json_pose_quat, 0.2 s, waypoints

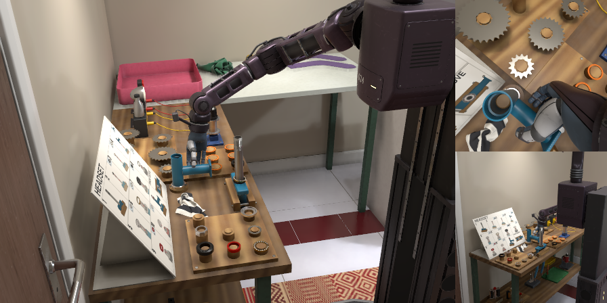R 515 -323 867, 14 71 -69, 10 -71 -70, 48, tips 13 9 104, 17 70 105, 3 70 105, -10 70 102, -23 72 92. Base. Camera 611 913 1557, -15 -88 -46, -98 19 -4
{"arm": {"position": [0.515, -0.323, 0.867], "rotation": [0.382, -0.920, -0.018, -0.086], "gripper": 0.048, "thumb": [0.013, 0.009, 0.104], "index": [0.017, 0.070, 0.105], "middle": [0.003, 0.070, 0.105], "ring": [-0.010, 0.070, 0.102], "little": [-0.023, 0.072, 0.092]}, "base": [0.000, 0.000, 0.000]}

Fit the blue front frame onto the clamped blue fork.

{"arm": {"position": [0.519, -0.302, 0.848], "rotation": [0.380, -0.921, -0.023, -0.086], "index": [0.018, 0.069, 0.105], "middle": [0.003, 0.069, 0.105]}}
